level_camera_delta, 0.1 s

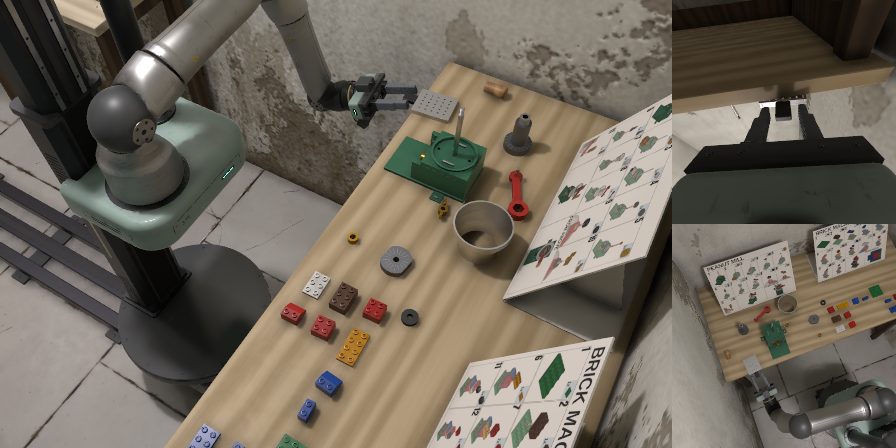R 127 978 1033, 85 -33 -40, 43 0 90, 40. Camera 1765, -2 82 58, 100 3 0

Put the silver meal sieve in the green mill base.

R500502499490500481500
